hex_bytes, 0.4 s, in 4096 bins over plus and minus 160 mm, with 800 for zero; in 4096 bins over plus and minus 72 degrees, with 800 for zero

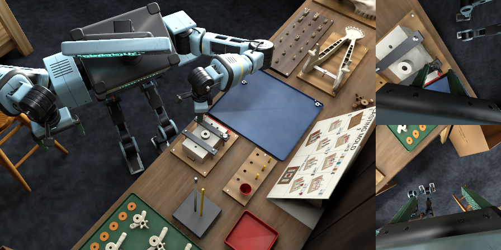R -411 922 510, 0 100 0, -89 0 -45, 110. L 30 1087 711, -1 100 0, -7 0 100, 46. Base. Camera 1201, -1 85 52, 100 1 0

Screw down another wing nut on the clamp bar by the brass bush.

800800800800800800000880A11802800800800958800800800
